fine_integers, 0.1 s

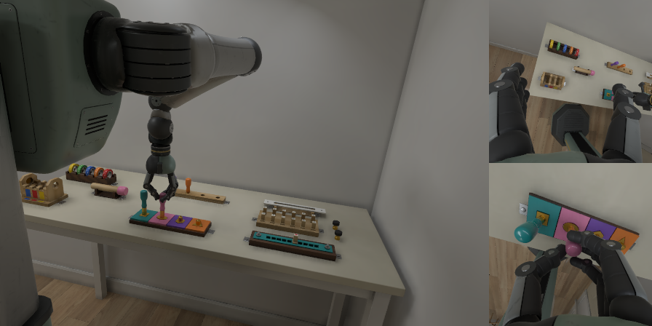R 424 -106 107, 1 0 -100, 30 -95 0, 17, tips 0 -14 143, 23 4 144, 0 21 147, -23 5 144. L 432 383 439, 62 -18 -77, 2 -97 25, 126, tips 0 76 145, 23 -74 147, 0 -74 147, -23 -74 147. Base. Camera -411 -427 520, 95 6 -30, 9 -99 9
42440,-10580,10677,31006,4817,132,1721,0,-1354,14348,2303,423,14370,0,2137,14719,-2303,484,14358,43197,38338,43925,27518,1476,9428,12610,0,7575,14485,2303,-7408,14653,0,-7409,14653,-2303,-7409,14653,0,0,0

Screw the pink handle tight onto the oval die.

42522,-10385,10615,31307,-2832,97,243,0,-318,13915,2303,483,14351,0,453,14199,-2303,557,14346,43189,38359,43911,27519,1472,9443,12610,0,7576,14485,2303,-7410,14652,0,-7410,14652,-2303,-7410,14652,1,0,-1
